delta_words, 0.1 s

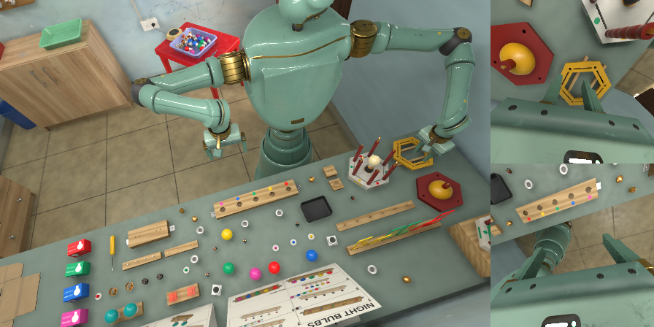R -145 733 479, 0 100 1, -98 1 -20, 110. L 607 927 539, 0 100 1, -46 -1 89, 37. Base. Camera 1042, -10 86 50, 99 11 0

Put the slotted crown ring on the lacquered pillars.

R right 0 L right 30 down 46 away 3 cw 9 B500500500
